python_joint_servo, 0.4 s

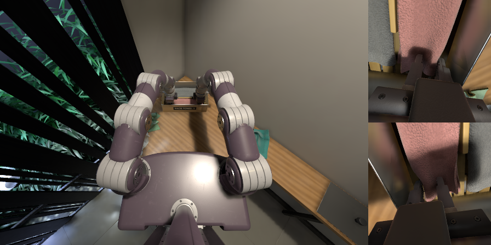R joints -10 74 7 61 0 37 -80, 567 -104 843, 1 0 -100, 100 0 1, 27. L joints -11 72 13 56 0 39 -79, 566 92 843, 0 0 -100, -100 1 0, 28. Torso joints 801. Base. Head 0 63. Camera 8 0 1656, 45 0 -89, 0 -100 0
right.servo_j([-0.168, 1.288, 0.122, 1.066, -0.004, 0.653, -1.401])
right.gripper.move(0.027)
left.servo_j([-0.191, 1.250, 0.229, 0.969, -0.005, 0.686, -1.383])
left.gripper.move(0.028)
torso.move(0.801)
base.move(0.000, 0.000, 0.000)
head.move(0.003, 1.098)

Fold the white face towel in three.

right.servo_j([-0.168, 1.283, 0.120, 1.067, -0.004, 0.659, -1.401])
left.servo_j([-0.191, 1.241, 0.230, 0.975, -0.006, 0.688, -1.382])
